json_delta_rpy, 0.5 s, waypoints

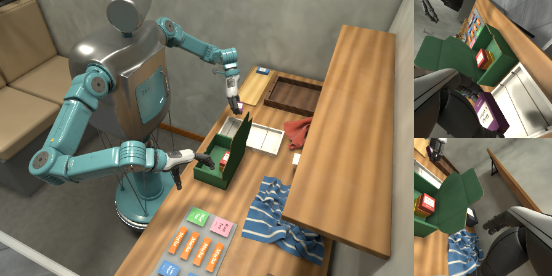R 506 -336 235, 39 12 -91, 54 77 33, 96, tips 15 -12 123, 21 106 124, 4 106 125. L 470 165 132, 38 11 -92, -29 96 0, 65, tips 15 -7 124, 21 -86 125, 4 -87 125. Base. Camera 775 -828 965, -29 64 -71, 91 42 0

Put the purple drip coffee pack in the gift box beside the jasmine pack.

{"right": {"position": {"x": -0.1, "y": 0.0, "z": -0.2}, "rotation": {"roll": 0.1, "pitch": 0.0, "yaw": 0.0}, "thumb": {"thumb_x": 0.0, "thumb_y": 0.1, "thumb_z": 0.0}}, "left": {"position": {"x": -2.2, "y": -196.3, "z": -21.8}, "rotation": {"roll": 0.1, "pitch": 0.0, "yaw": -15.2}, "grip": 0.52, "thumb": {"thumb_x": 0.2, "thumb_y": -11.8, "thumb_z": -0.2}, "index": {"index_x": -0.3, "index_y": 7.4, "index_z": 0.0}, "middle": {"middle_x": 0.2, "middle_y": 4.2, "middle_z": -0.6}}, "base": {"forward": 0.0, "left": -0.1, "turn_left": 0.0}}
